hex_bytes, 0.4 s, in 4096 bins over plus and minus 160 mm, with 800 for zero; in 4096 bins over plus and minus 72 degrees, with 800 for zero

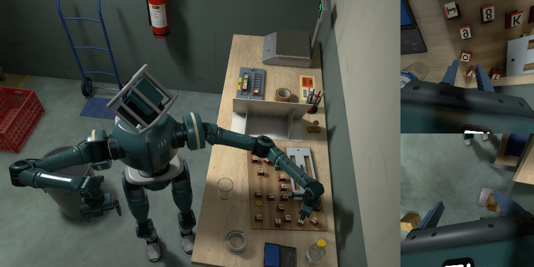R -405 1214 622, 0 100 0, 98 0 22, 110. L 439 1458 745, -1 100 0, 48 0 88, 39. Base. Camera 1560, -2 76 65, 100 3 0

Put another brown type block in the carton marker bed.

8008008008008008000007F07F682E8017FD807A5B800800800
